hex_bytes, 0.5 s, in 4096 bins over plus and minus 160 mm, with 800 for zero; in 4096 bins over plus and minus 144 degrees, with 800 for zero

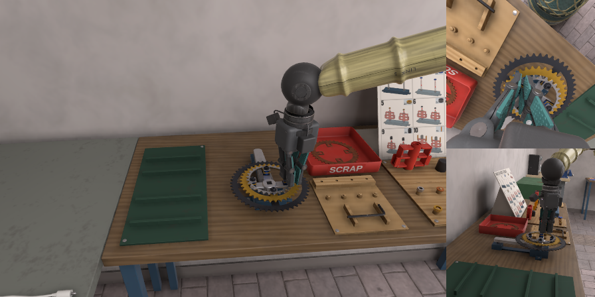R 156 464 592, 0 100 0, -93 0 -37, 8. Camera 558, -1 55 84, 100 2 0

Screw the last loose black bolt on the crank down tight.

7A88B18027FF801B66FFF
